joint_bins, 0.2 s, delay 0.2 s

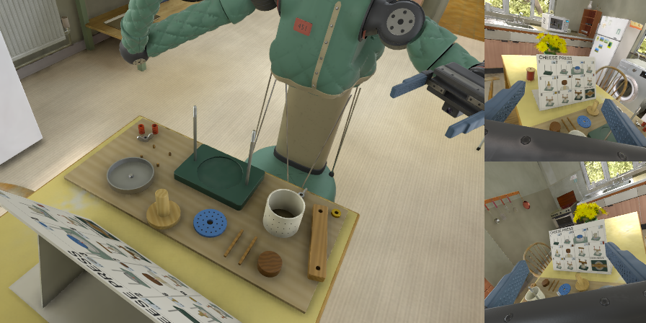R joints 40 47 -3 140 -126 68 38, 639 -256 420, 87 49 -7, 48 -86 -18, 110. L joints 29 70 -1 129 -106 44 15, 694 373 387, 84 -52 -16, -53 -85 -1, 110. Torso joints 550. Base. Camera 1281 327 704, -65 -31 -69, -50 86 9

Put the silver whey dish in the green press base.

126 129 126 128 128 128 126 255 129 127 125 131 121 131 134 255 128 128 128 128
